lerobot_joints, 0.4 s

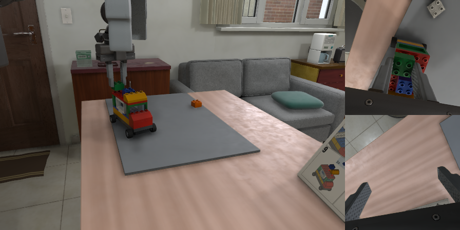R joints 147 2 -135 110 -33 41 -164, 457 -74 1162, 0 0 -100, 0 100 0, 110. L joints 122 67 -130 144 -74 0 107, 322 395 976, 0 0 -100, 82 57 0, 30. Torso joints 764. Base. Camera 510 -375 1184, -1 92 -38, 100 2 2
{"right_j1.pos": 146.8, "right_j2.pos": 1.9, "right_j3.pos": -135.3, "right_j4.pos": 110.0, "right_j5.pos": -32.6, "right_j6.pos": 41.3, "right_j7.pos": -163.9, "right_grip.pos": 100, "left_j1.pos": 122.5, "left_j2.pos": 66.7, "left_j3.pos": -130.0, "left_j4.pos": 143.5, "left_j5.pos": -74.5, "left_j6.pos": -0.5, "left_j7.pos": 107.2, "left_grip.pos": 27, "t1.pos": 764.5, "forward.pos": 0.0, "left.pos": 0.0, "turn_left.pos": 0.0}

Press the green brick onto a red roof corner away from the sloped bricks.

{"right_j1.pos": 146.8, "right_j2.pos": 1.9, "right_j3.pos": -135.3, "right_j4.pos": 110.0, "right_j5.pos": -32.6, "right_j6.pos": 41.3, "right_j7.pos": -163.8, "right_grip.pos": 100, "left_j1.pos": 121.1, "left_j2.pos": 66.8, "left_j3.pos": -130.3, "left_j4.pos": 142.9, "left_j5.pos": -74.0, "left_j6.pos": -1.8, "left_j7.pos": 106.4, "left_grip.pos": 17, "t1.pos": 764.5, "forward.pos": -0.1, "left.pos": 0.0, "turn_left.pos": 0.0}
